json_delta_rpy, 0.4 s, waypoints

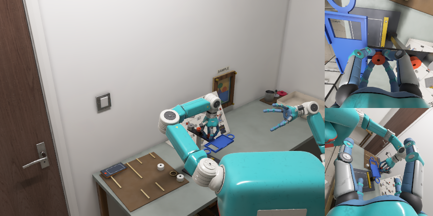R 391 -106 405, -28 96 -7, 96 28 1, 126, tips 0 -73 123, 72 0 123, 0 72 123, -72 0 123. L 491 193 243, 2 2 -100, -5 100 2, 25, tips 0 19 123, 19 0 123, 0 -20 124, -19 0 123. Base. Camera -1064 450 1253, 88 0 -47, -1 -100 -3

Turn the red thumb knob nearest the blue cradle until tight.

{"left": {"position": {"x": -0.2, "y": -0.7, "z": -2.6}, "rotation": {"roll": 0.7, "pitch": 1.6, "yaw": -48.4}, "grip": 0.05, "thumb": {"thumb_x": 0.0, "thumb_y": -30.4, "thumb_z": -24.7}, "index": {"index_x": -41.6, "index_y": 0.0, "index_z": -37.7}, "middle": {"middle_x": 0.0, "middle_y": 41.8, "middle_z": -37.8}, "ring": {"ring_x": 40.7, "ring_y": 0.0, "ring_z": -36.7}}, "base": {"forward": -0.1, "left": 0.0, "turn_left": 0.0}}
